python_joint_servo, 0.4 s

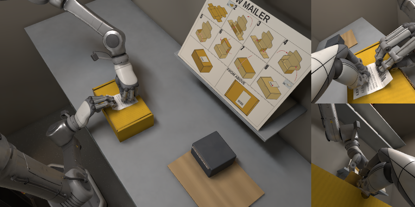R joints 17 14 -84 71 -89 -99 123, 466 -19 903, 96 -12 -27, 26 -9 96, 0, tips 17 42 134, 26 54 135, 6 56 135, -11 54 130. L joints 63 33 -92 75 -62 38 124, 522 -26 891, -15 0 -99, 0 100 0, 0, tips 18 -45 133, 26 -53 135, 6 -53 134, -11 -54 131. Torso joints 864. Base. Camera 258 -652 1772, 32 49 -81, 82 -57 -2
right.servo_j([0.295, 0.250, -1.469, 1.246, -1.559, -1.729, 2.138])
right.gripper.move(0.000)
right.move_thumb(0.017, 0.042, 0.134)
right.move_index(0.026, 0.054, 0.135)
right.move_middle(0.006, 0.056, 0.135)
right.move_ring(-0.011, 0.054, 0.130)
left.servo_j([1.108, 0.569, -1.600, 1.306, -1.090, 0.659, 2.165])
left.gripper.move(0.000)
left.move_thumb(0.018, -0.045, 0.133)
left.move_index(0.026, -0.053, 0.135)
left.move_middle(0.006, -0.053, 0.134)
left.move_ring(-0.011, -0.054, 0.131)
torso.move(0.864)
base.move(0.000, 0.000, 0.000)

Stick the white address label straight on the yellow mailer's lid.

right.servo_j([0.296, 0.249, -1.467, 1.245, -1.558, -1.727, 2.138])
right.move_thumb(0.015, 0.057, 0.129)
right.move_index(0.023, 0.046, 0.132)
right.move_middle(0.006, 0.050, 0.132)
right.move_ring(-0.011, 0.053, 0.130)
left.servo_j([1.091, 0.561, -1.602, 1.291, -1.090, 0.658, 2.149])
left.move_thumb(0.020, -0.061, 0.128)
left.move_index(0.023, -0.045, 0.132)
left.move_middle(0.006, -0.051, 0.133)
left.move_ring(-0.011, -0.055, 0.132)
